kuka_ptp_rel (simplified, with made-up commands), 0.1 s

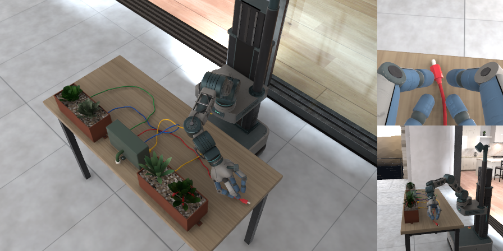R joints -51 30 36 76 -56 38 108, 527 520 52, -7 68 -73, 76 -44 -48, 29, tips 0 -24 157, 24 0 157, 0 24 157, -24 0 157. Torso joints 362. Camera 1175 915 1415, -43 -45 -78, -72 70 -1

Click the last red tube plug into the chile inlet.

PTP_REL {A1 -0.34, A2 -0.09, A3 0.74, A4 0.20, A5 0.69, A6 -1.09, A7 -0.25}
